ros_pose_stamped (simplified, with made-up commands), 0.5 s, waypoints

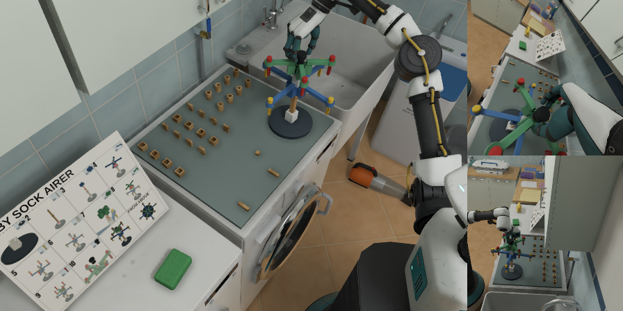R 387 -615 1167, 0 0 -100, 79 61 0, 41, tips 15 19 124, 24 75 125, 6 75 125, -10 40 66, -21 39 59. Base. Camera 463 367 1901, 8 -61 -79, -99 -13 0
pose: {position: {x: 0.3868, y: -0.6149, z: 1.1671}, orientation: {x: -0.441, y: -0.898, z: 0.001, w: 0.001}}
gripper: {position: 0.0406}
thumb: {thumb_x: 0.0148, thumb_y: 0.0190, thumb_z: 0.1241}
index: {index_x: 0.0241, index_y: 0.0746, index_z: 0.1254}
middle: {middle_x: 0.0063, middle_y: 0.0747, middle_z: 0.1251}
ring: {ring_x: -0.0098, ring_y: 0.0404, ring_z: 0.0661}
little: {little_x: -0.0211, little_y: 0.0387, little_z: 0.0591}
base: {forward: 0.0000, left: 0.0000, turn_left: 0.000}

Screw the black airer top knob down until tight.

pose: {position: {x: 0.3867, y: -0.6146, z: 1.1660}, orientation: {x: -0.448, y: -0.894, z: 0.001, w: 0.002}}
gripper: {position: 0.0303}
thumb: {thumb_x: 0.0148, thumb_y: 0.0240, thumb_z: 0.1241}
index: {index_x: 0.0241, index_y: 0.0696, index_z: 0.1254}
middle: {middle_x: 0.0063, middle_y: 0.0697, middle_z: 0.1251}
ring: {ring_x: -0.0099, ring_y: 0.0404, ring_z: 0.0663}
little: {little_x: -0.0206, little_y: 0.0390, little_z: 0.0584}
base: {forward: 0.0000, left: -0.0001, turn_left: 0.000}
